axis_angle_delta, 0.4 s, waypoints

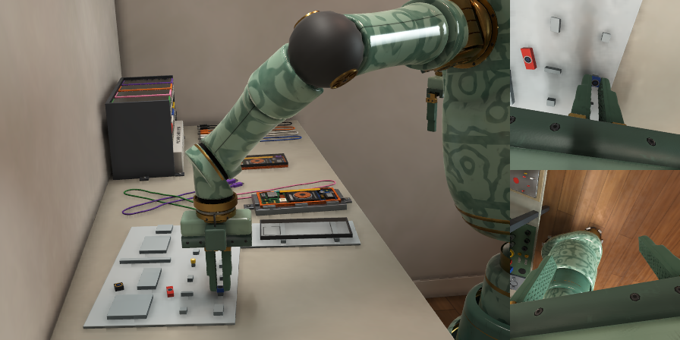R 379 -254 890, -1 0 -100, 0 -100 0, 110. L 255 571 789, 0 0 -100, -65 -76 0, 11. Base. Camera -504 1121 1285, 73 -61 -31, -65 -76 -3

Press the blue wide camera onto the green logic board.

right position: 0.0 0.0 0.0
left position: 8.3 -10.6 4.4; rotation: 0.00 -0.19 0.98 1.8; gripper: 0.0
base: 0.0 0.0 0.0
